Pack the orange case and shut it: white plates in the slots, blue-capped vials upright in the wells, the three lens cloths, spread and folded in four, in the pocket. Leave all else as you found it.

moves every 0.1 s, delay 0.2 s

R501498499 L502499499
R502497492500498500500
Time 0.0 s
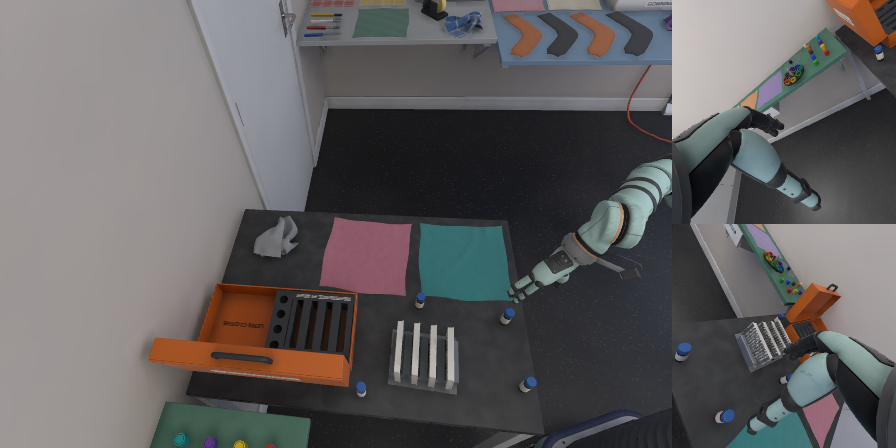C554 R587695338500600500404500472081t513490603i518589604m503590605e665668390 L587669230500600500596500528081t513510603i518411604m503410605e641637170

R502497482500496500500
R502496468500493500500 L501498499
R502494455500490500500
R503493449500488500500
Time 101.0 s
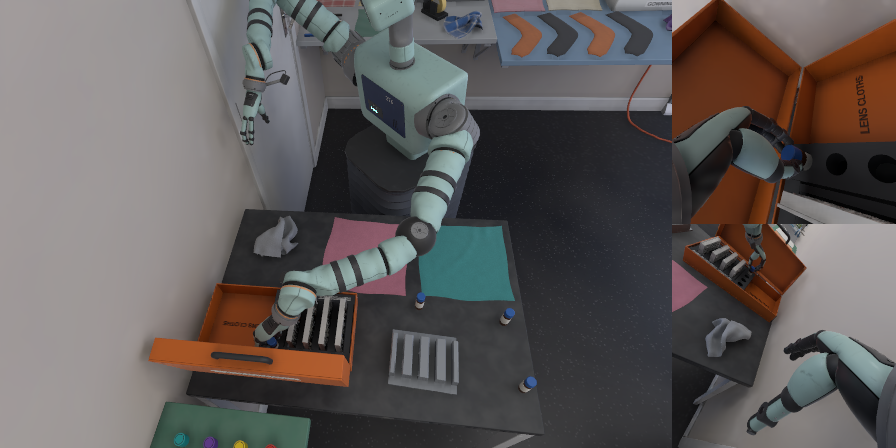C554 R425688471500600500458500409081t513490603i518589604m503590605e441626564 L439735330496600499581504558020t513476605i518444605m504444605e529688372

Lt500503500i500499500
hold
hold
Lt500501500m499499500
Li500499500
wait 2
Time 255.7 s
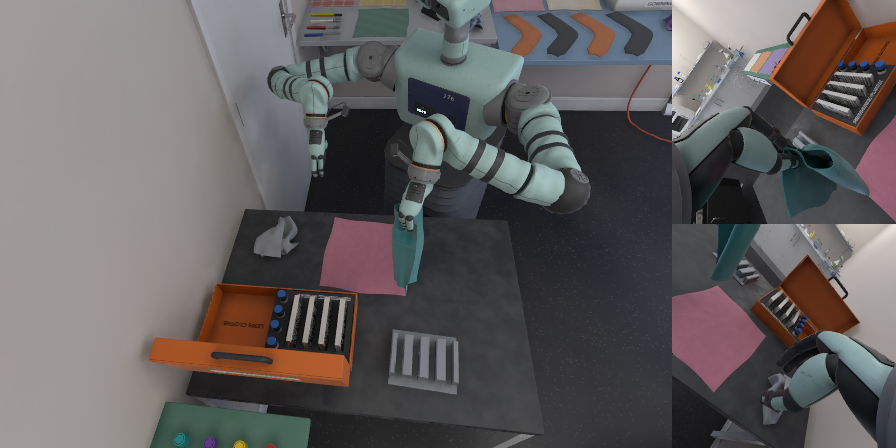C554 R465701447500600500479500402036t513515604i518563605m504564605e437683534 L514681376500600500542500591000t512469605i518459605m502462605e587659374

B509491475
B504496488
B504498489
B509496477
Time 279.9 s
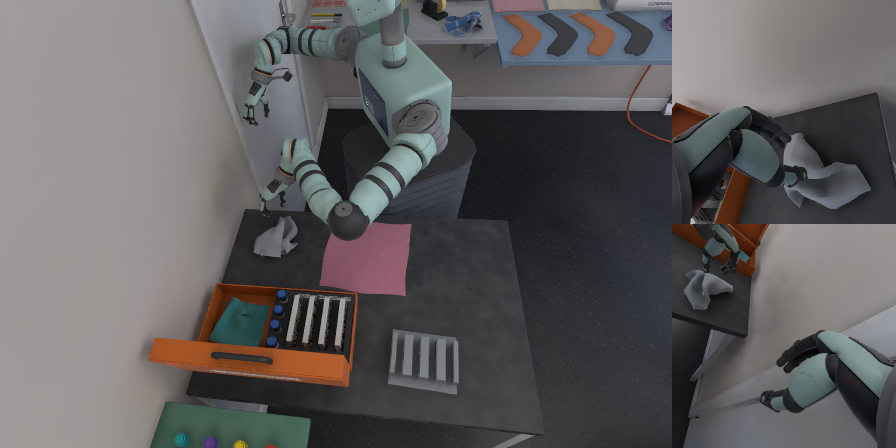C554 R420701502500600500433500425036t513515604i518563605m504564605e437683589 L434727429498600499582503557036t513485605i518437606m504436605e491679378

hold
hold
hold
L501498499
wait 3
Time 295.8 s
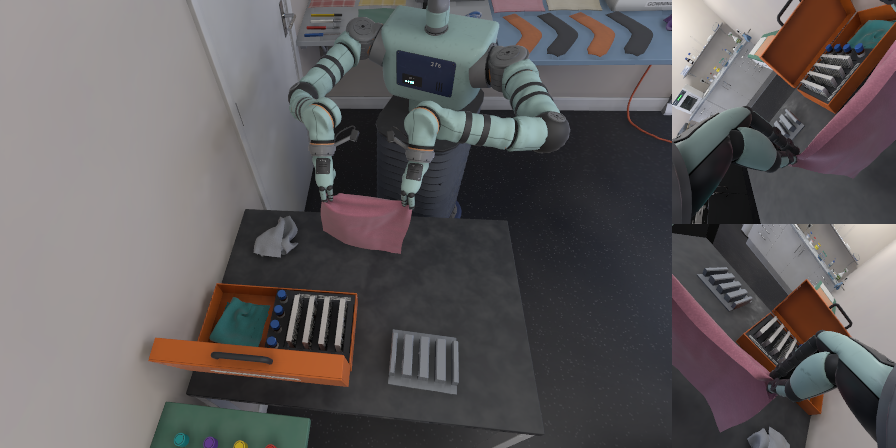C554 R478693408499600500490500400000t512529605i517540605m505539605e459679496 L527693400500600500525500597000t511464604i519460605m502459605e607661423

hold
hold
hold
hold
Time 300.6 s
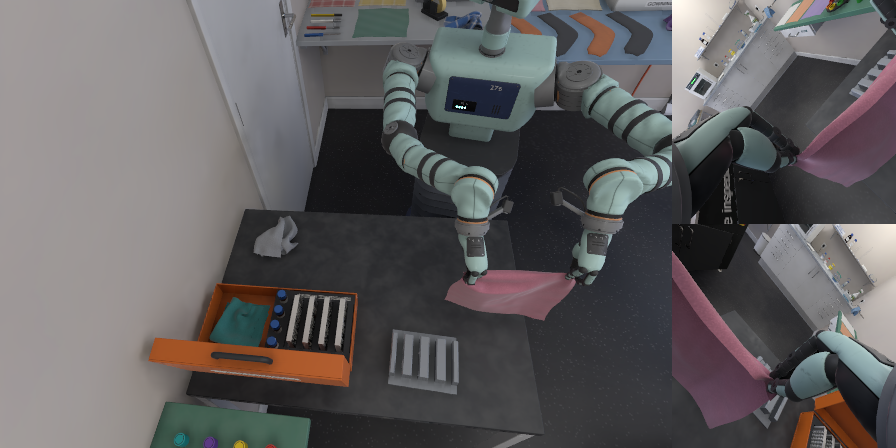C554 R556696349500600500496500400000t512529605i517540605m504539605e525671436 L605689344501600500520500598000t511464604i519460605m502460605e672665403

hold
hold
hold
hold
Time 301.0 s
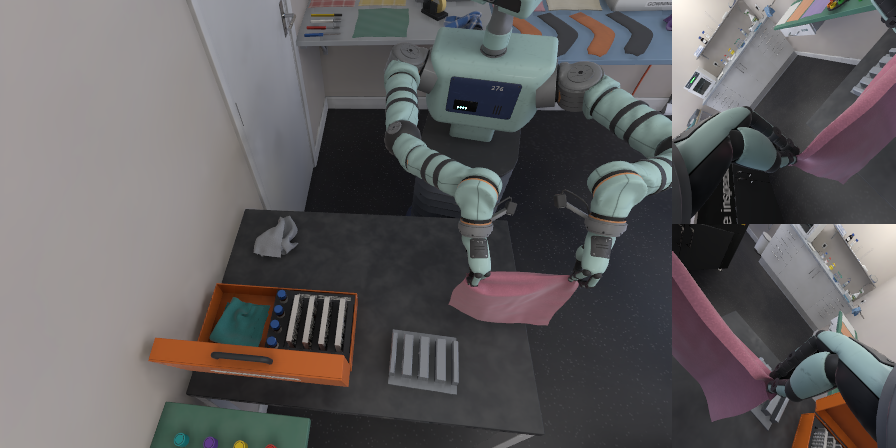C554 R557696348499600500496500400000t512529605i517540605m504539605e526671436 L606690343500600500520500598000t511464604i519460605m502460605e672665404

hold
hold
hold
hold
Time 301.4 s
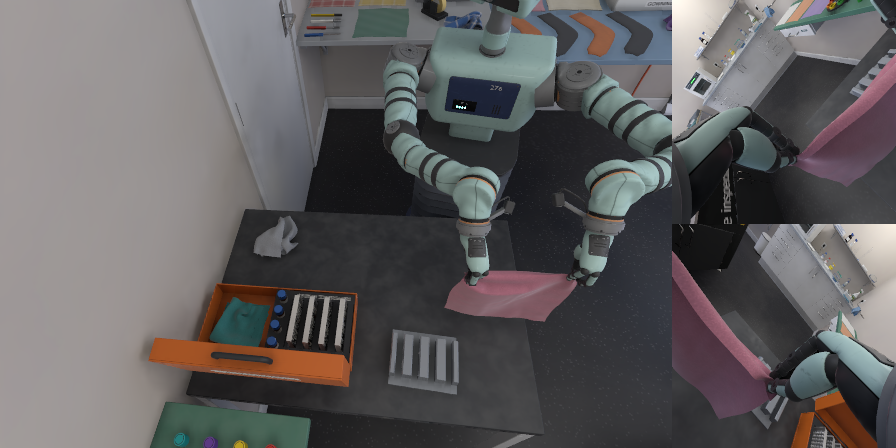C554 R557696348499600500496500400000t512529605i517540605m504539605e526671436 L606690343500600500520500598000t511464604i519460605m502460605e672665404

hold
hold
hold
hold
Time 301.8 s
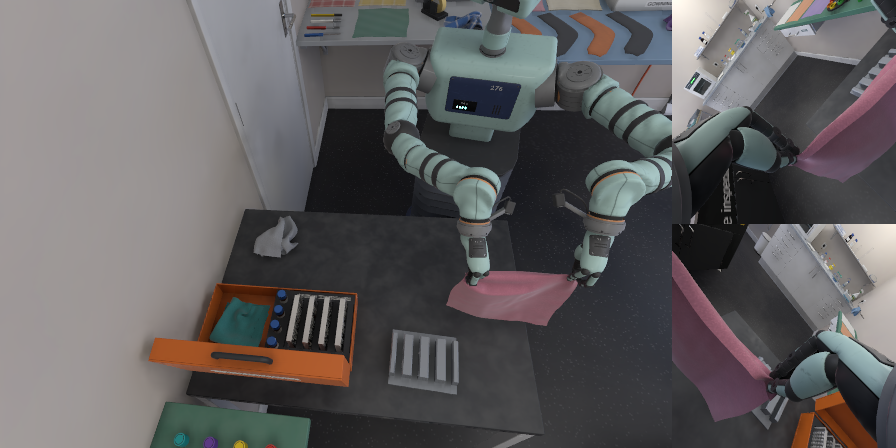C554 R556696348499600500496500400000t512529605i517540605m504539605e525671436 L606690343500600500520500598000t511464604i519460605m502460605e672665404

hold
hold
hold
hold
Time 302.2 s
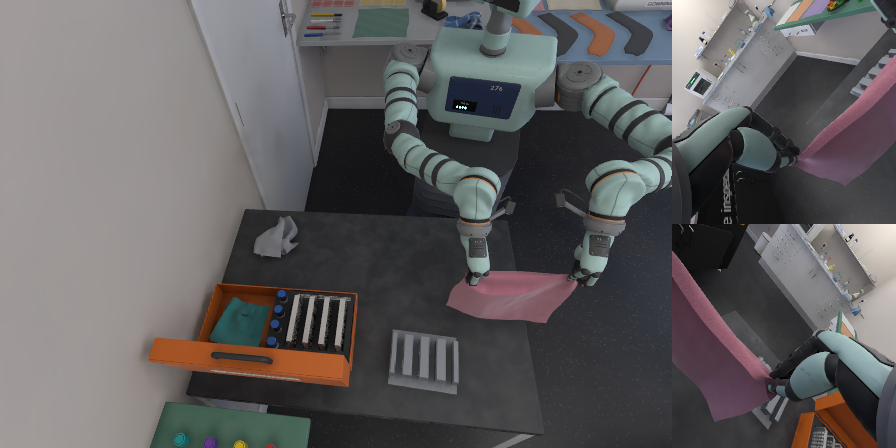C554 R557696348499600500496500400000t512529605i517540605m504539605e525671436 L606690343500600500520500598000t511464604i519460605m502460605e672665404

hold
hold
hold
hold
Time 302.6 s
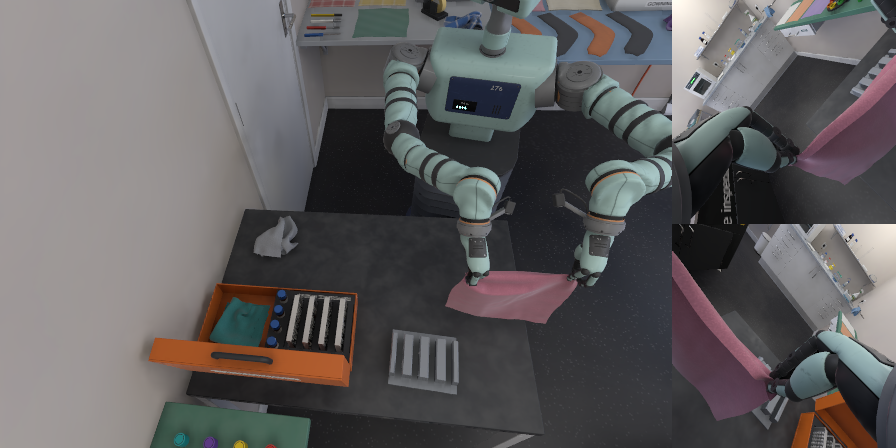C554 R557696348499600500496500400000t512529605i517540605m504539605e525671436 L606690343500600500520500598000t511464604i519460605m502460605e672665404

hold
hold
hold
hold
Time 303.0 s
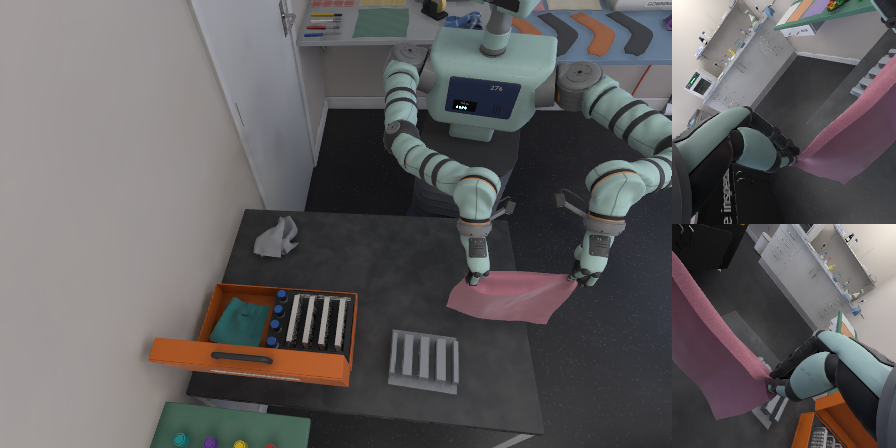C554 R557696348499600500496500400000t512529605i517540605m504539605e525671436 L606690343500600500520500598000t511464604i519460605m502460605e672665404

hold
hold
hold
hold
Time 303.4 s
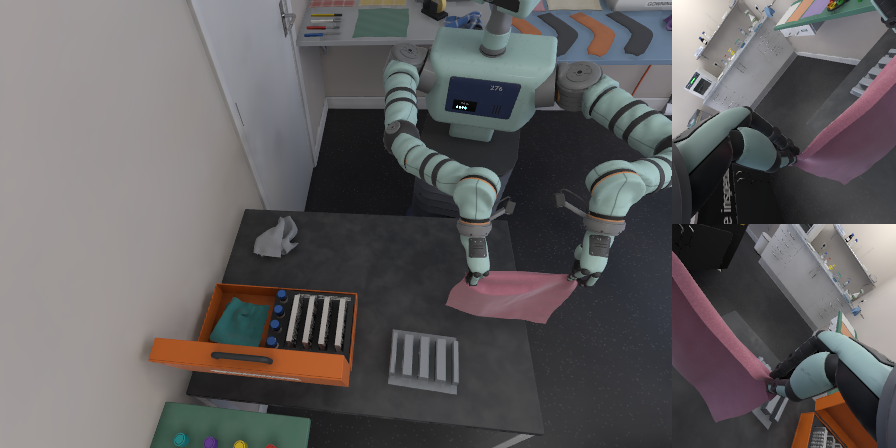C554 R557696348499600500496500400000t512529605i517540605m504539605e525671436 L606690343500600500520500598000t511464604i519460605m502460605e672665404

hold
hold
hold
R498502503 L498502503
R497507505 L497507504
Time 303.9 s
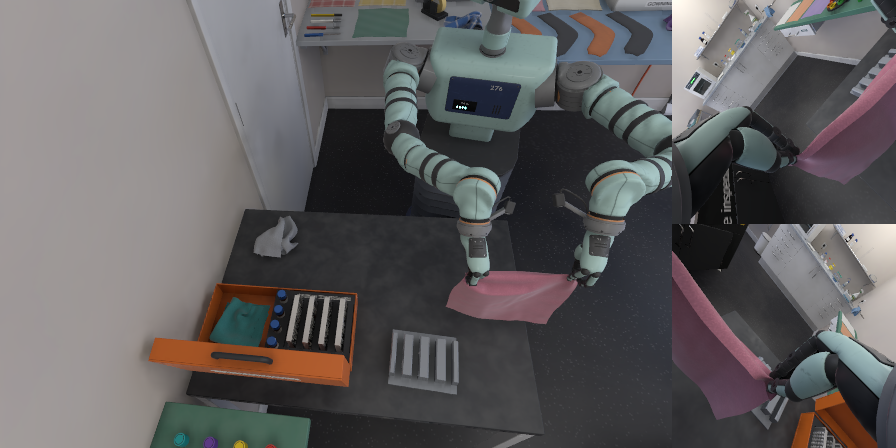C554 R557696348499600500496500400000t512529605i517540605m504539605e525671436 L606690343500600500520500598000t511464604i519460605m502460605e672665404

R495513507 L496513505
R494515508500500499500 L495516507
R496515512 L496516511
R498513516 L498513516
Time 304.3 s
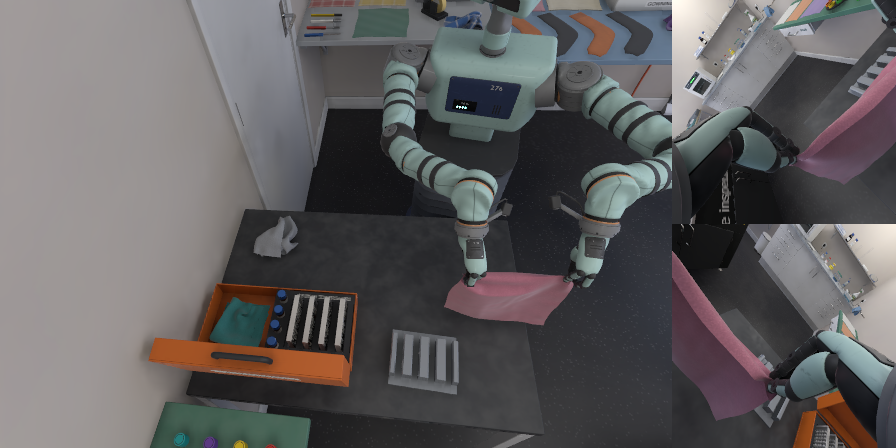C554 R555701350499600500496500400000t512529605i517540605m504539605e521677437 L605694344500600500520500598000t511464604i519460605m502460605e673668404

R499510519 L500509519
R501507521 L501506520
R501505522 L502505521
R502504522 L502504522
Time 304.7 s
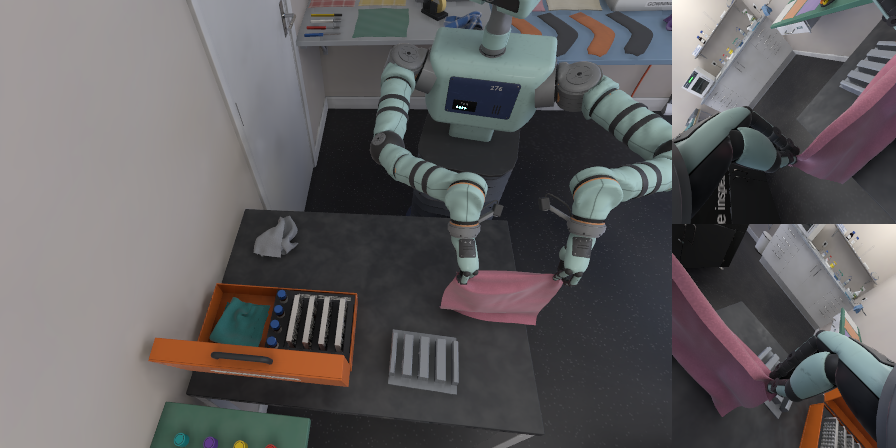C554 R555707356500600500496500400000t512529605i517540605m504539605e515684440 L604700350500600499520500598000t511464604i519460605m502460605e676669405

R502503522 L501503522
R502502522 L502502522
R501502522 L502502522
R501503522 L501503521
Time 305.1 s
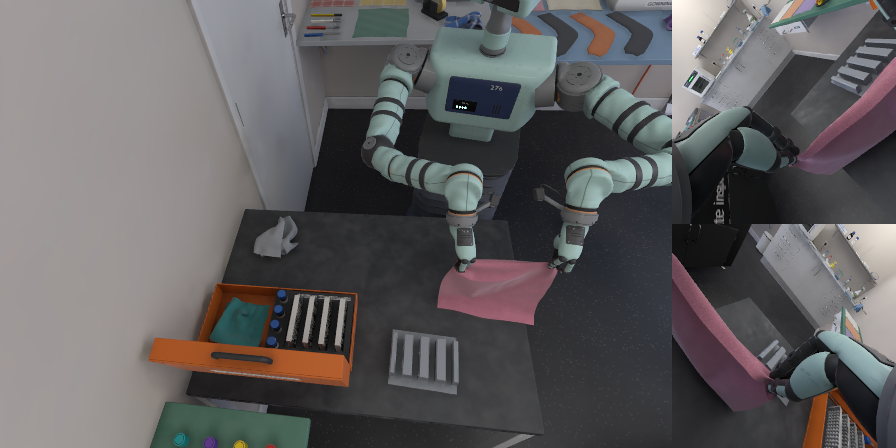C554 R556709365500600499496499400000t512529605i517540605m504539605e509689443 L605703360500600499520501598000t511464604i519460605m502460605e681669407

R501505521 L501505521
R501506520 L501506520
R502509520 L502508519
R502510519 L501509519
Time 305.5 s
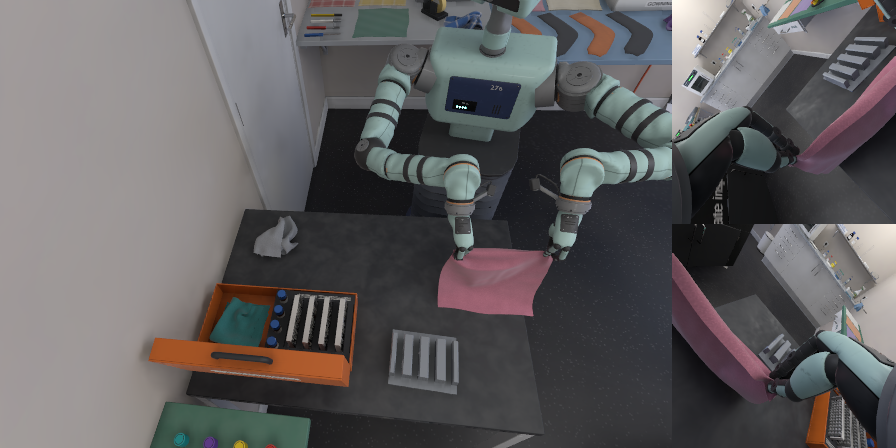C554 R557711374500600499496500400000t512529605i517540605m504539605e505693446 L606705368500600499520501598000t511464604i519460605m502460605e684668409

R501509516 L501509517
R501507514 L501507514
R501505511 L501505511
R500503508 L500503508
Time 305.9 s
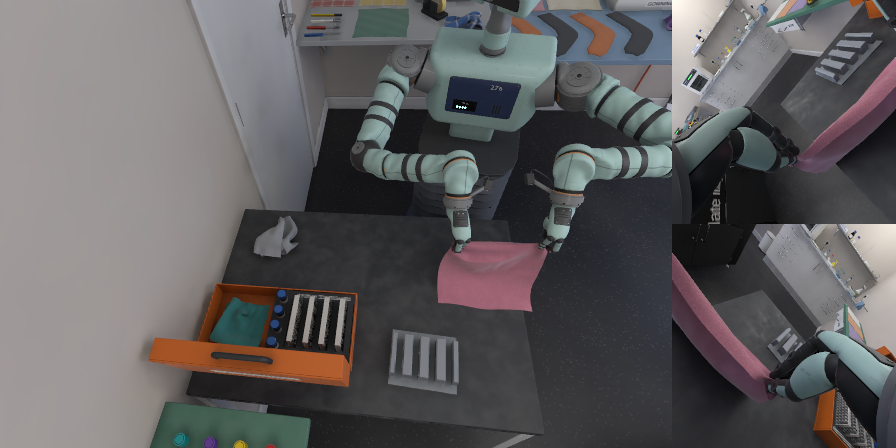C554 R558716381500600500496500400000t512529605i517540605m504539605e503697449 L607710376500600499520501598000t511464604i519460605m502460605e686669410

R499501505 L500501505
hold
hold
hold
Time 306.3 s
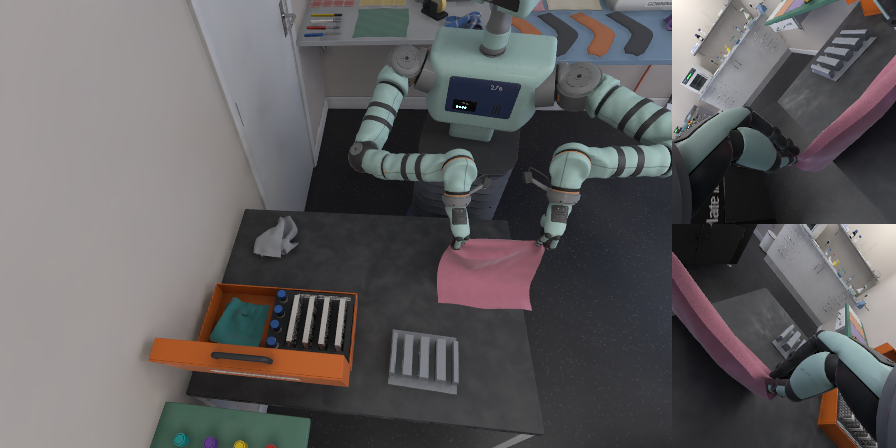C554 R558718384500600500496500400000t512529605i517540605m504539605e502698449 L607711378500600500520500598000t511464604i519460605m502460605e687670411

hold
hold
L498498501
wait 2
L500498502
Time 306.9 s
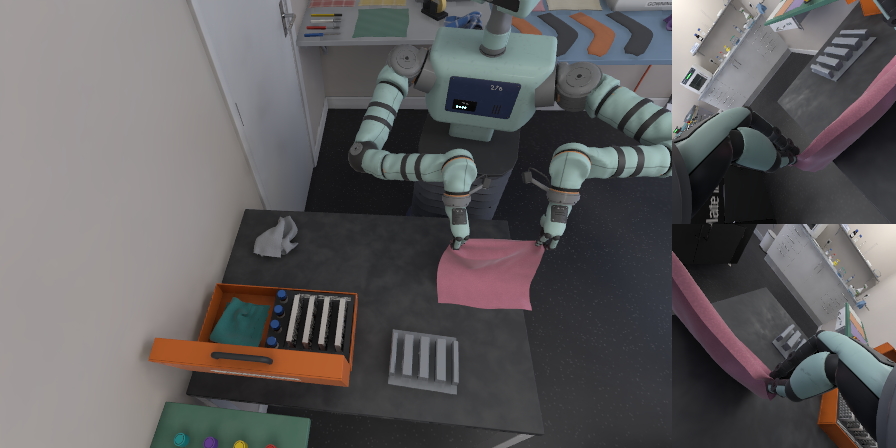C554 R558718384500600500496500400000t512529605i517540605m504539605e502698449 L607711378500600500520500598000t511464604i519460605m502460605e686670410

hold
hold
hold
R500503504 L500502503
R500507506 L500507506
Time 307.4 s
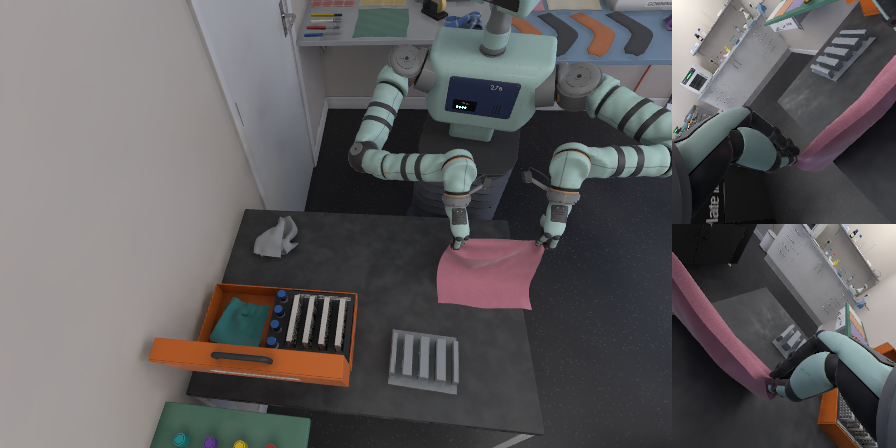C554 R558718384500600500496500400000t512529605i517540605m504539605e502698449 L607711378500600500520500598000t511464604i519460605m502460605e686670411

R500512509 L500512509
R501516511 L500516511
R501517512 L500517512
R501517512 L501518512
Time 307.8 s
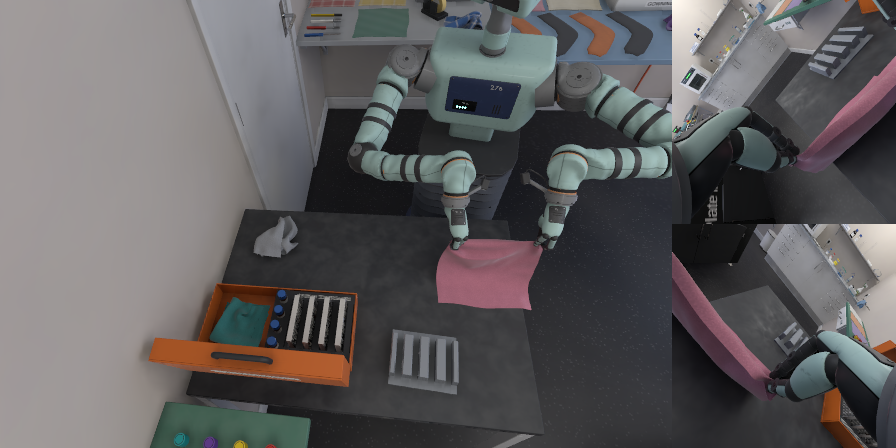C554 R558722387500600500496500400000t512529605i517540605m504539605e501702452 L607716381500600500520500598000t511464604i519460605m502460605e687673411

R501517511 L501518511
R501517509 L500517509
R499515502501500500500 L499515500502500500500
R498512494503500500500 L498513490503500500500
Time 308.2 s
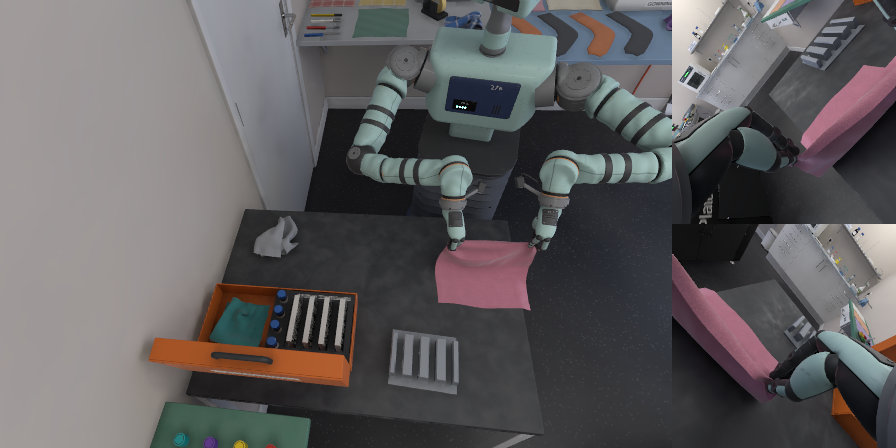C554 R559731391500600500496500400000t512529605i517540605m504539605e500707455 L608724385500600500520500598000t511464604i519460605m502460605e687677412

R498508488503500500500 L498509484503500499500
R498504485503500500500 L498506481503500499500
R498503484503500499500 L498505480503500500500
R498504485504500499500 L498506481503500500500
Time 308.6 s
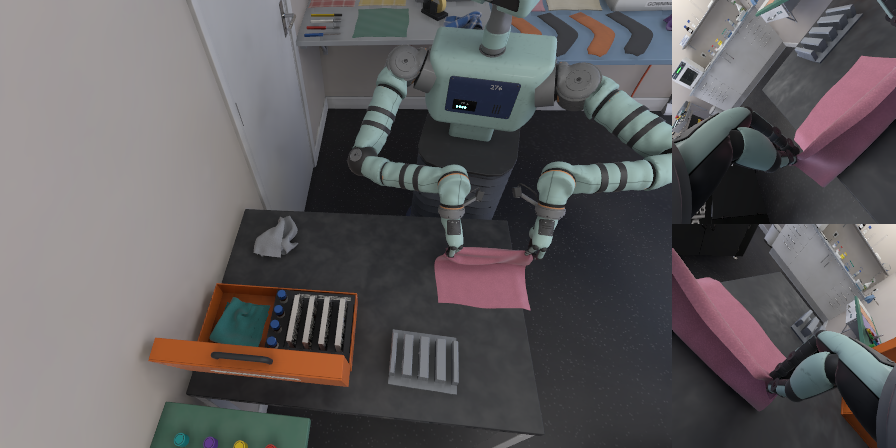C554 R558736387500600504496504400000t512529605i517540605m504539605e502707454 L607730380501600504520496598000t511464604i519460605m502459605e685680411

R498505486505500500500 L497508482504500499500
R498507486505500500500 L497509482506500499500
R498508487506500500500 L498510483506500499500
R498508488507500500500 L498511483506500498500
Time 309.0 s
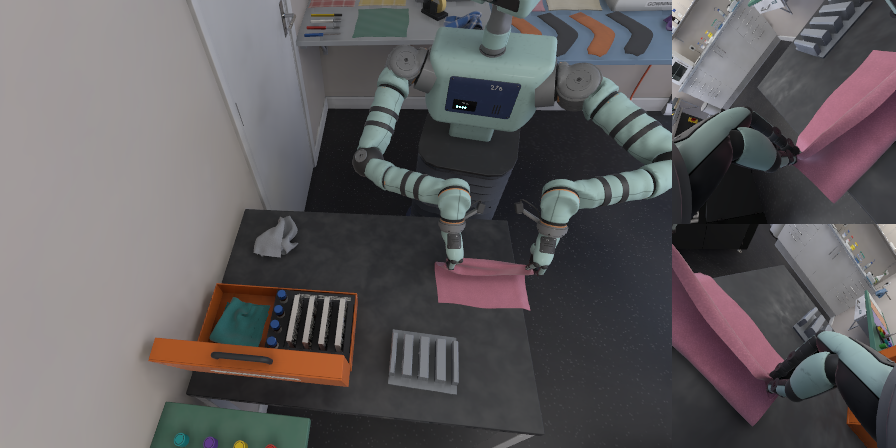C554 R558738381501599511496511401000t512529605i517540605m504539605e506705451 L606733372502599510520490597000t511464604i519460605m502459605e683682410

R498510489507500499500 L497513485507500498500
R499511490507500499500 L497515487508500499500
R498512491508500500500 L498516489508500499500
R498512492509500500500 L499516490508500498500
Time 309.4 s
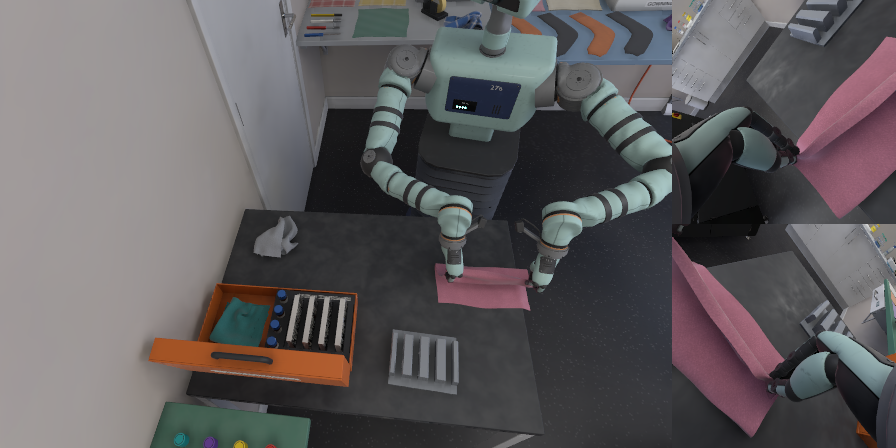C554 R557743375501598521496521402000t512529605i517540605m504539605e511703448 L606739365505598521520478596000t511464604i519460605m502459605e677685407

R499510493508500500500 L499516491508500498500
R500508495507500500500 L499514493507500498500
R499505497505500500500 L499509496505499499500
R499503499503500500500 L499505498503499499500
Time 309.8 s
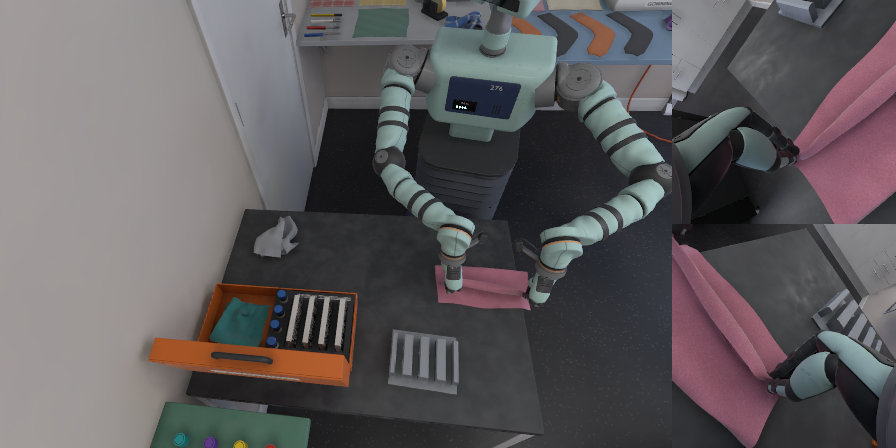C554 R557749371502593536496536407000t512529605i517540605m504539605e523699443 L605748360507593536519464591000t511464604i519460605m502459605e669689405

R499500501502500500500 L499502500
L499499501
hold
hold
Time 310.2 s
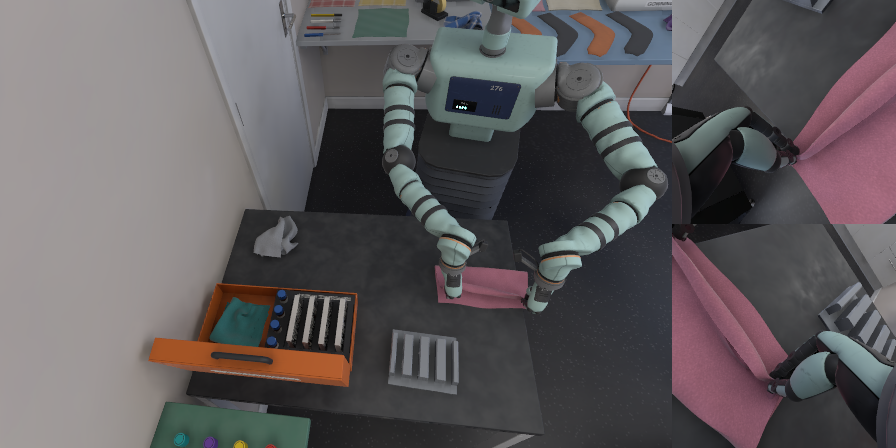C554 R557751370502591541496541409000t512529605i517540605m504539605e526697442 L605751358508591540518459590000t511464604i519460605m502459605e667690404

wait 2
R499499503
hold
R499498502
hold
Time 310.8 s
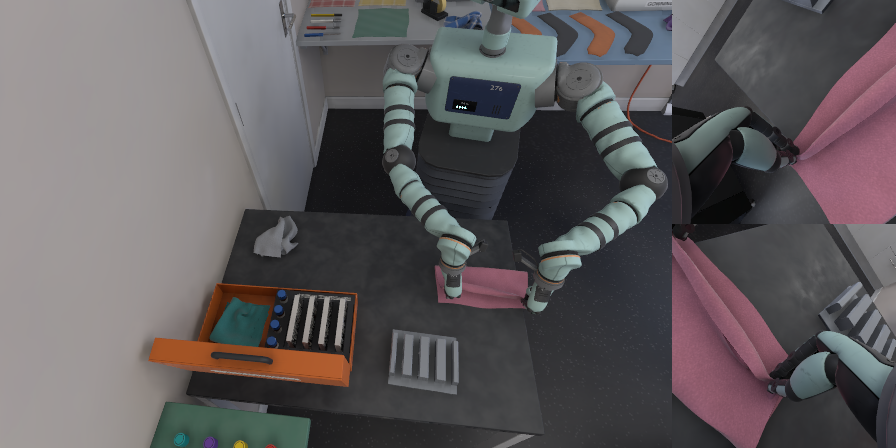C554 R556751370502591541496541409000t512529605i517540605m504539605e526697442 L605751358508591540518460590000t511464604i519460605m502459605e667690404

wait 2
R496498502 L500498501
R493498501 L500498500
hold
R497498502
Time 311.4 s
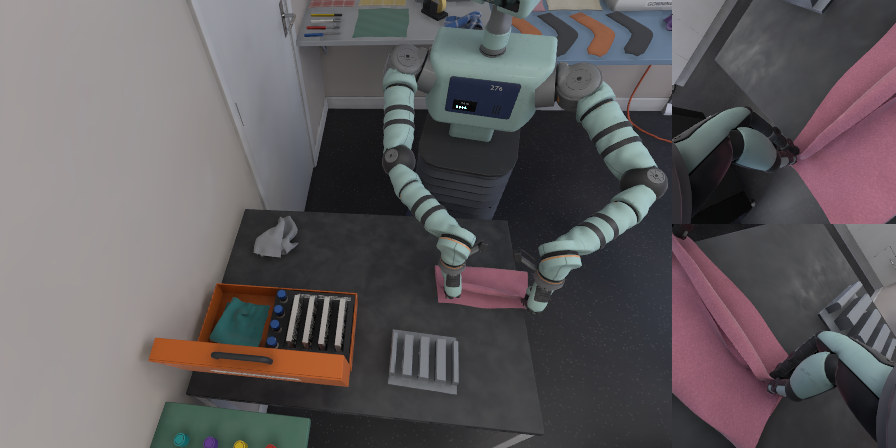C554 R555751370502591541496541409000t512529605i517540605m504539605e525697442 L605751358508591540518460590000t511464604i519460605m502459605e667690404

hold
hold
R499498502i498486493m500494497 Lt504480491
Rt502514495i500495498m499502499 L501497501t503490496i498505498m502500499
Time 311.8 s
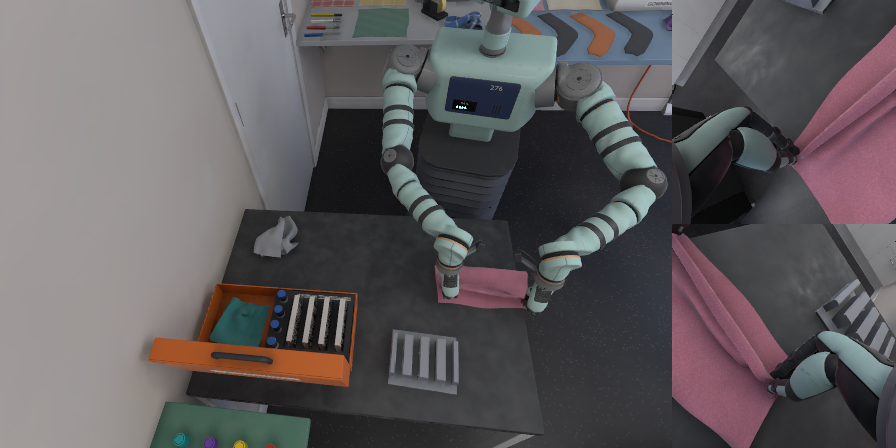C554 R555751370502591541496541409000t512529605i518540605m505539605e525697442 L605751358508591540518460590000t511464604i519460605m502459605e666690404

R499497501t501496499i500515502m499513501 Lt502510500i500488501m501485500
R499496501t500483500i501526501m499526500 L500497501t502523501i499474501m500477501
Rt500479500i499526499m499525500 L500496501t503527500i500474499m501478499
R500497502m500516499 Lt501520500i499481499m501485499
R499496502t500493500i499507499m500507500 L499497501t500509499i499492499m501493499
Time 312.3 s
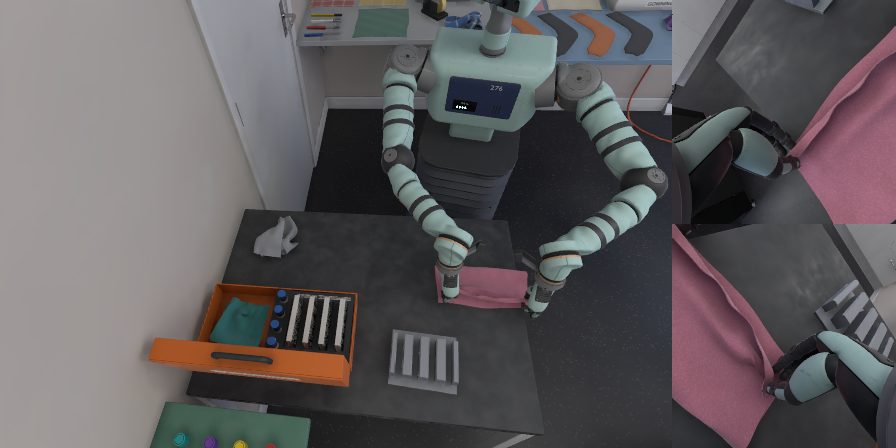C554 R555751370502591541496541409030t513518605i519561606m504561606e525697442 L605750358508591540518460590029t513481605i519440606m502439606e667690404

Rt500498500m500502500 L499497501t500502500i499498500
R500497502 L500496501
R500497502 L500496501
R500496502
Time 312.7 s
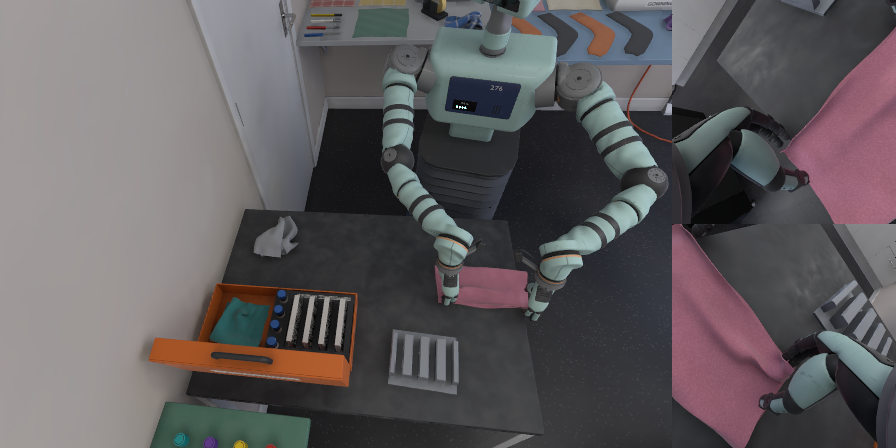C554 R554750370502591541496541409045t512511605i518568605m504568605e525697442 L605750358508591540518460590045t513490604i518432605m503432605e667689404

R499496501 L499497501
L499497500
R500497502 L500497501
R500496502 L500496501
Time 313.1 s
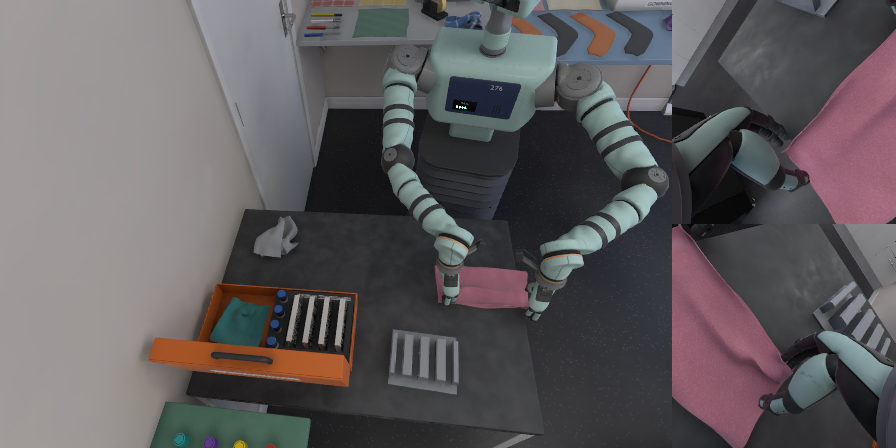C554 R554749370502591541496541409045t512511605i518568605m504568605e525696442 L605749358508591540518460590045t513489604i518432605m503432605e667689404

hold
R499496502 L499497501
L499497501
hold
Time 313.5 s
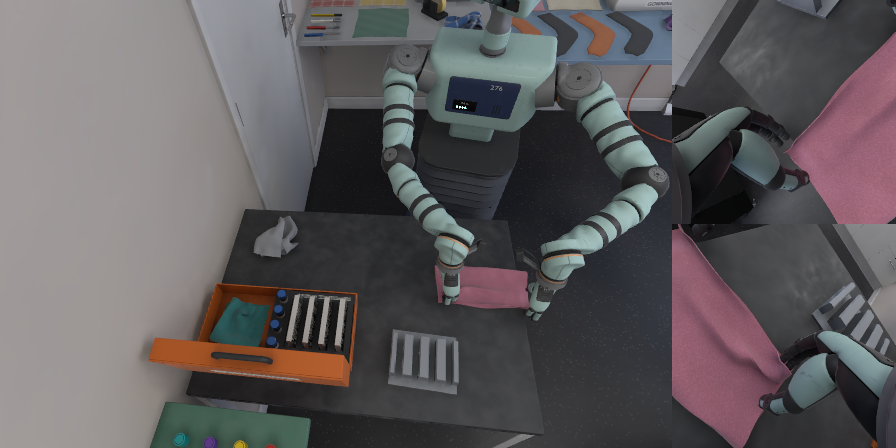C554 R555749369502591541496541409045t512511605i518568605m504568605e525696441 L605748357508591540518460590045t513489604i518432605m503432605e666689404

hold
R499498501497500500500 L500498501
R499498500495500500500 L500497500499500500500
R499499499493500500500 L499497499498500500500
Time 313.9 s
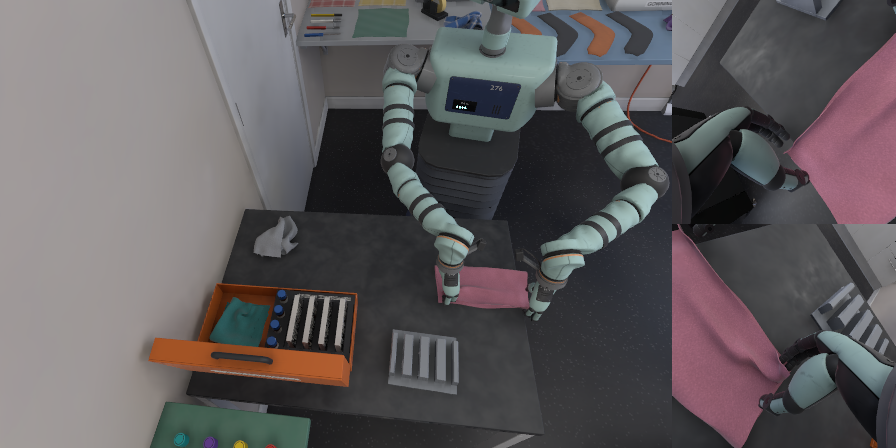C554 R555748369502592539496539408045t512511605i518568605m504568605e524696442 L605748357508591540518460590045t513489604i518432605m503432605e666689404

R499500499491500500500 L499497498498500501500
R499500498490500500500 L499497498497500501500
R498500497489500500500 L499497498497501500500
R499500497489500500500 L499497499497500500500
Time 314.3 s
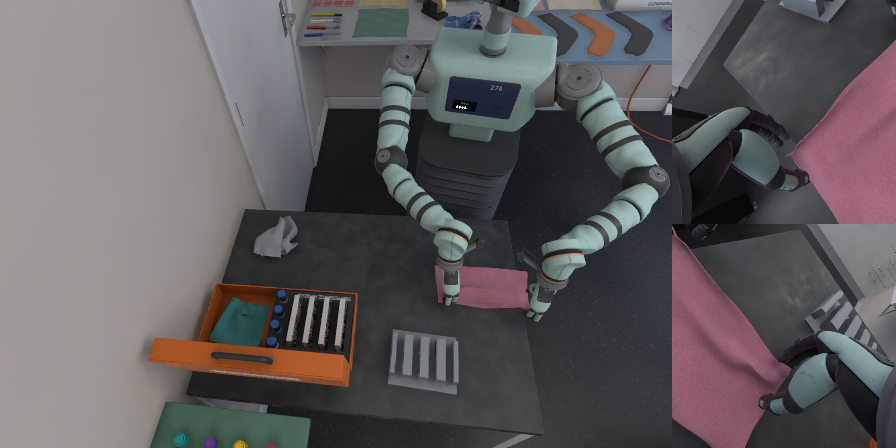C554 R554749367501596527496527404045t512511605i518568605m504568605e519700444 L605748356507593537518463591045t513489604i518432605m503432605e667689404

R499500497490500500500 L499496499497500501500
R499500496490500501500 L499496499497501501500
R499501495490500501500 L499496499496501501500
R498501494490500500500e495503503 L500495499495501501500
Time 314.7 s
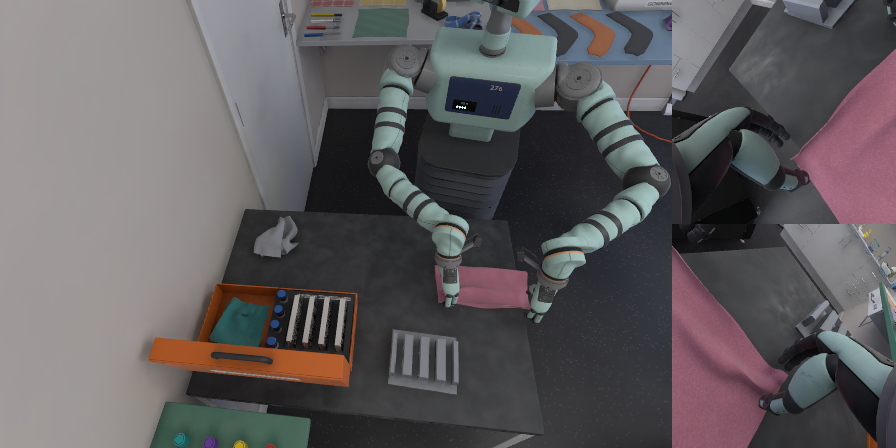C554 R554750365500599512496512401045t512511605i518568605m504568605e515703446 L604747354507594532520467592045t513489604i518432605m503432605e667689404

R498502493489500500500e496502502 L500494499495502501500
R499501492489500500500e498504502 L499493499496502501500
R499498493490500500500 L500492500495502501500
R498493494494500500500 L501492501494504501500
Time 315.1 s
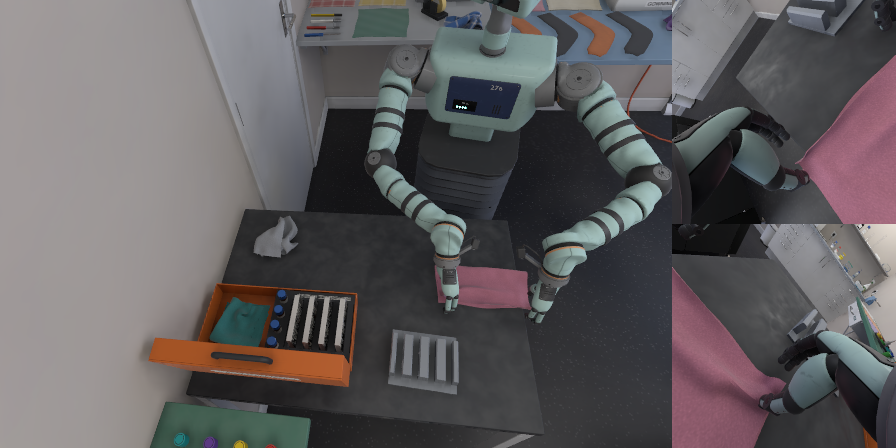C554 R554751361500600498496498400045t512511605i518568605m504568605e514704448 L604745353506596526522473594045t513489604i518432605m503432605e669688405

R498488495496500500500 L501491502494505502500
R499485496497500500500 L502490502494505502500
R499484497498500500500 L502490503494505502500
R499485497498500500500 L501491503495505502500
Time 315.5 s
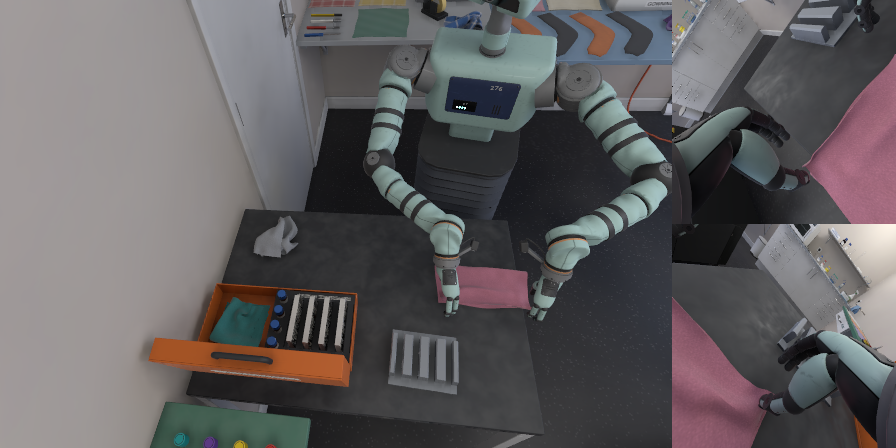C554 R553747357499599489496489401045t512511605i518568605m504568605e513704448 L605742353505599516529483594045t513489604i518432605m503432605e674688406

R499488498498500500500 L500492502495505501500
R499490499 L501493502496504500500
R500492500499500500500 L501495502498502501500
R500495500
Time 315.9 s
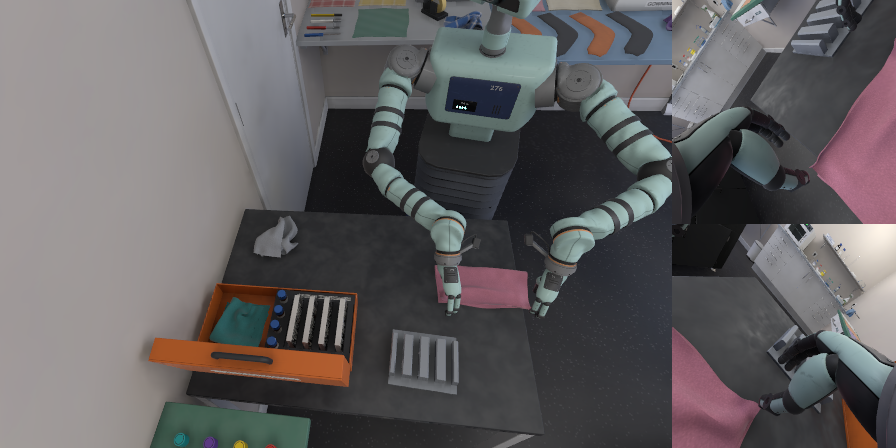C554 R553742355499599487496487401045t512511605i518568605m504568605e512702447 L606739353504600509536490593045t513489604i518432605m503432605e678687408

hold
hold
hold
R498496504t500501500i500498500m500499500 L500497503498503501500t500505500i500495500m500495500
R498493506t500507500i500496500m500498500 L503498505497506502500t500511500i500489500m500489500
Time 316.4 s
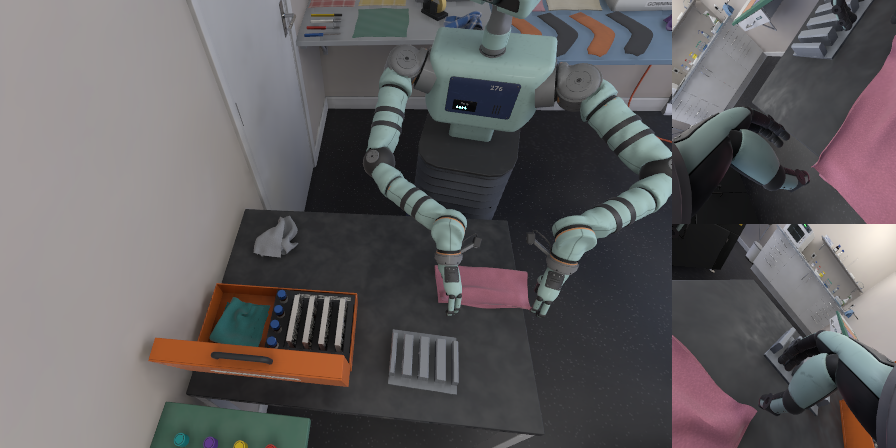C554 R553741355499599486496486401045t512511605i518568605m504568605e512702447 L606739353503600508536491593045t513489604i518432605m503432605e678687408

R497489508501500500500t500503500i500498500 L506499506495509503500t500513500i500487500m500487500
R496487510502499500500t500504500i500498500 L507499507494512505500
R496486510t501511498i500493499m500495499 L508499508494513506500
R495486510501499500500t500502500i500499500m500499500 L507499507494513505500
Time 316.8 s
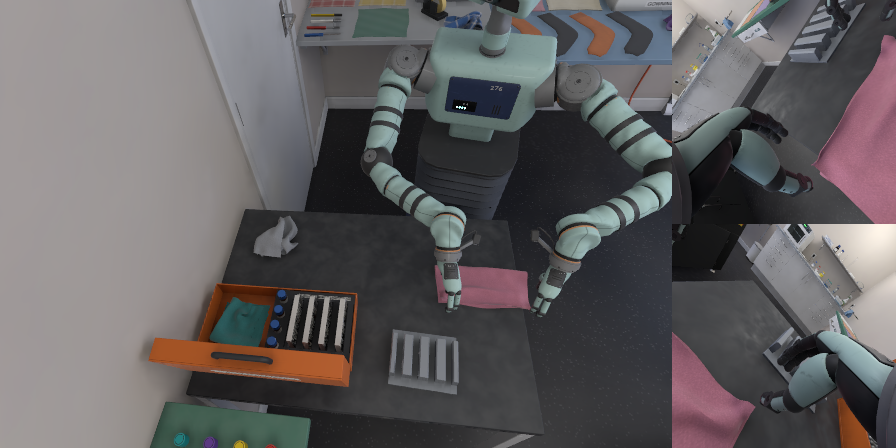C554 R552738357499599487496487401039t513515605i518565605m504566605e509702448 L608739354500600502546498589066t513500605i518421605m503421605e684688412

R495486510502499500500t500498500i500499500m500499500 L507500507494513505500
R495486510i500502501 L508500507493513506500
R495485510502500500500i500501500 L508501508494513506500
R495485512 L507501508494513505500
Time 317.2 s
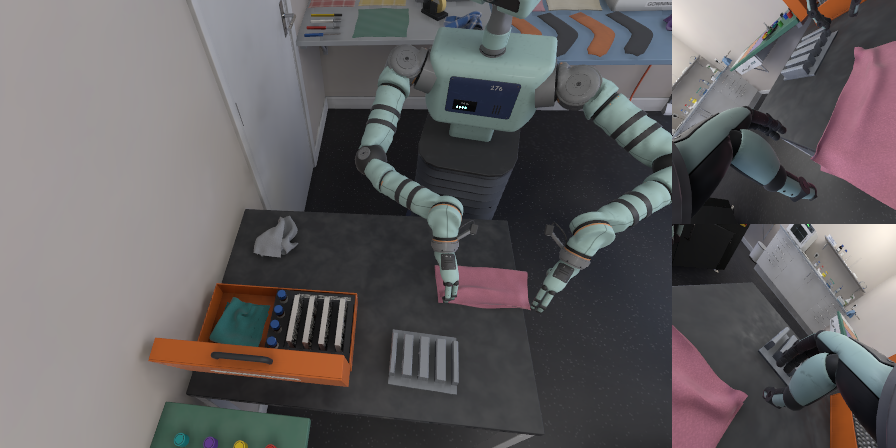C554 R550733361499599489497489401034t513517604i518563605m504564605e505701449 L611739357491599494563511577072t513503604i518419605m503419605e693688417

R494484514501499500500 L506502508494513505500
R493483515502499500500e487493504 L506502508494513506500
R491485516502499499500e486492504 L505503508494513506500
R491486518502499500500 L505504507494512506500
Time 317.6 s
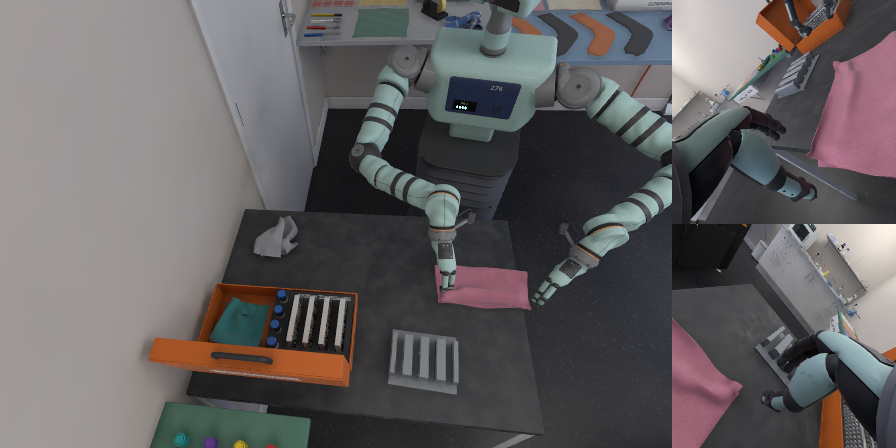C554 R548727367499600491498491400036t513515604i518564605m504564605e500699450 L614740360481597487576523561072t513503604i518419605m503419605e698686422

R490488520502498500500 L504505506495512507500
R488488523502497500500 L503505505497511509500
R484487528502497500500 L502505506497511511500
R482486533502497500500 L502505507497511511500
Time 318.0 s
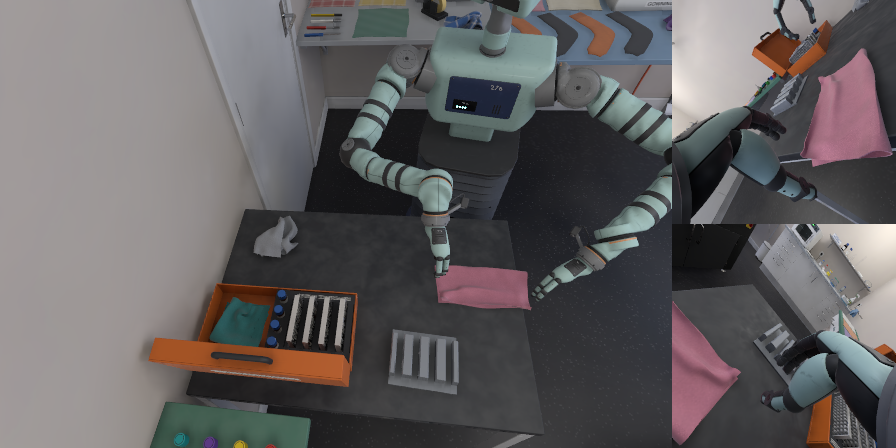C554 R544721374500600493501493400036t513515604i518564605m504564605e493697454 L616743362468593485582535544072t513503604i518419605m503419605e701691426

R482485535502497500500 L502506506497511511500
R481485536502497500500 L502508506497512511500
R481485535502497500500 L501509506497511510500
R481485535502497500500 L500508506497511510500
